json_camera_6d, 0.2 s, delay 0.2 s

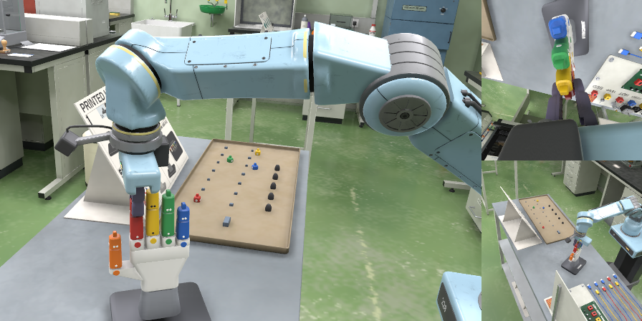R -152 56 692, -11 88 46, 31 47 -83, 17. Base. Camera 1430, 7 -93 -37
{"arm": {"position": [-0.152, 0.056, 0.692], "rotation": [0.946, -0.050, 0.321, 0.306, 0.466, -0.830], "gripper": 0.017}, "base": [0.000, 0.000, 0.000]}

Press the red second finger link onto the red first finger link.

{"arm": {"position": [-0.152, 0.052, 0.690], "rotation": [0.946, -0.049, 0.320, 0.305, 0.466, -0.830], "gripper": 0.029}, "base": [0.000, 0.000, 0.000]}
